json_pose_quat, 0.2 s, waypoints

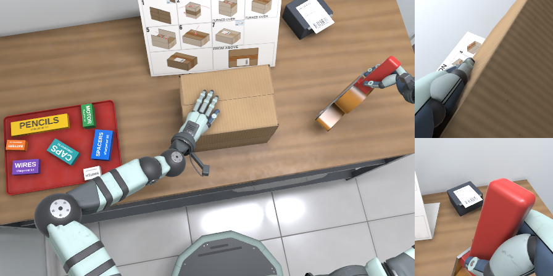R 563 -442 264, 22 70 -68, 81 -52 -27, 15, tips 13 26 103, 19 52 104, 4 55 105, -10 50 101. L 560 3 146, 36 -24 -90, -74 52 -43, 23, tips 41 -89 62, 23 -120 82, 4 -129 86, -15 -122 82. Base. Camera 231 59 1222, 25 -5 -97, -18 -98 1
{"right": {"position": [0.563, -0.442, 0.264], "rotation": [0.291, -0.827, -0.396, -0.273], "gripper": 0.015, "thumb": [0.013, 0.026, 0.103], "index": [0.019, 0.052, 0.104], "middle": [0.004, 0.055, 0.105], "ring": [-0.010, 0.050, 0.101]}, "left": {"position": [0.560, 0.003, 0.146], "rotation": [0.107, -0.451, 0.864, -0.195], "gripper": 0.023, "thumb": [0.041, -0.089, 0.062], "index": [0.023, -0.120, 0.082], "middle": [0.004, -0.129, 0.086], "ring": [-0.015, -0.122, 0.082]}, "base": [0.000, 0.000, 0.000]}

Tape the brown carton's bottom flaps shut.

{"right": {"position": [0.571, -0.451, 0.259], "rotation": [0.321, -0.849, -0.299, -0.296], "gripper": 0.000, "thumb": [0.012, 0.050, 0.092], "index": [0.017, 0.040, 0.099], "middle": [0.004, 0.044, 0.101], "ring": [-0.010, 0.047, 0.100]}, "left": {"position": [0.558, 0.007, 0.133], "rotation": [0.097, -0.456, 0.868, -0.169], "gripper": 0.009, "thumb": [0.041, -0.088, 0.064], "index": [0.022, -0.114, 0.088], "middle": [0.003, -0.121, 0.094], "ring": [-0.015, -0.120, 0.084]}}
